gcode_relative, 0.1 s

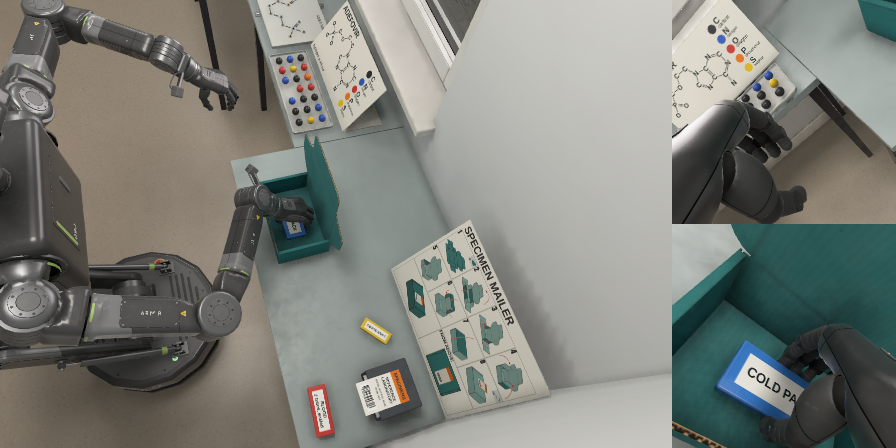R 564 5 32, 0 1 -100, 100 1 0, 53, tips 15 14 124, 21 82 125, 4 82 125, -13 82 122, -27 79 109. L 441 363 140, 1 1 -100, -99 14 -1, 40, tips 15 -20 124, 21 -74 125, 4 -75 125, -13 -75 121, -27 -77 109. Base. Camera 410 -531 1200, 21 37 -90, 95 -30 10

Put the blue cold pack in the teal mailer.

T1 G91 G1 X-0.1 Y0.4 Z-2.7 A0.0 B0.0 C0.0 S38.1
T2 G91 G1 X0.0 Y0.0 Z0.0 A0.0 B0.0 C0.0 S39.7
